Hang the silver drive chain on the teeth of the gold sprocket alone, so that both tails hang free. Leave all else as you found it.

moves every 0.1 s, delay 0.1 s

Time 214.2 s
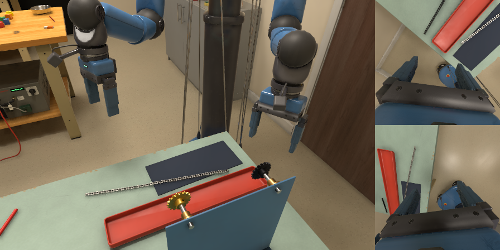C538 R444597388499599485431510572094e468566468 L553610369493599485420504560094e577568454

hold
R500499500 L500499500
Re499505498 Le500505499
Re499510496 Le499511498
Re498513495 Le499514497
Re498512495 Le499513497
R500500500e498510495 L500500500e499511497
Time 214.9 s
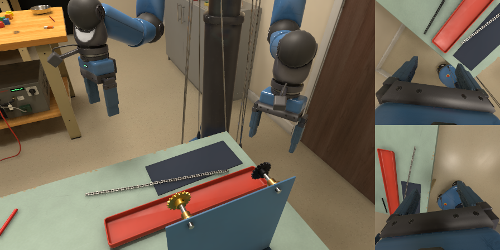C538 R444597389499599485431510572094e467571467 L553610369493599485420504560094e577573452

Re499507497 Le499508498
hold
hold
hold
hold
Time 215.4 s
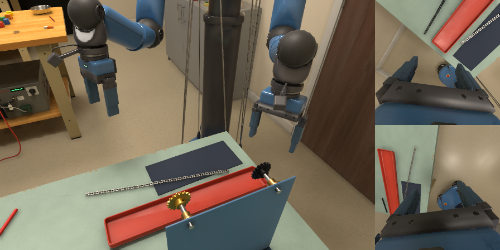C538 R444597388499599485431510572094e467573466 L553610369493599485420504560094e577575452

hold
R500503500e500503500 L500499500e500503499
R500507500e500507500 Le499507498
R500511500e500512500 Le499510497
R500513500e500515500 Le499513496
R500516500e500517500 Le498515494
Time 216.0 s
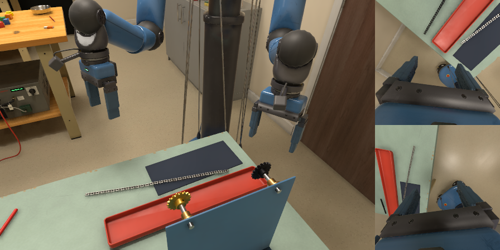C538 R444600388499599485431510572094e467577466 L553610369493599485420504560094e576579451

R500517500e500518500 Le498516494
R500517501e500518500 Le498516493
R500516501e500517500 Le498515494
R500514500e500515500 L500500501e498513494
R500511500e500511500 Le499509496
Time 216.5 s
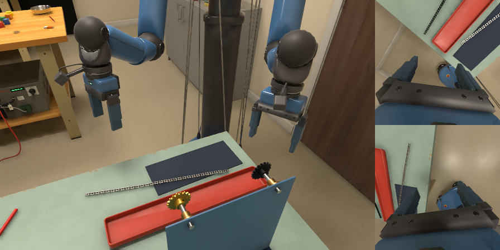C538 R444610389499599485431510572094e467587466 L553610369493599485420504560094e575587447

R500507500e500507500 L500501500
L500501500
hold
hold
hold
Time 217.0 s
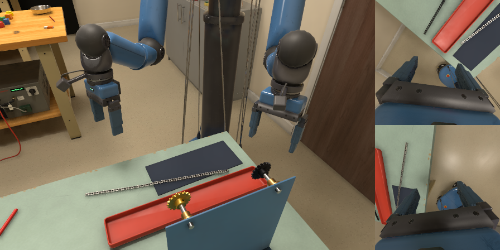C538 R444612388499599485431510572094e467589466 L553610369493599485420504560094e575589447

R501501499500504500460
R502501497500509500460
R504501494500516500460
R505501490500523499500
R506502488500529499500
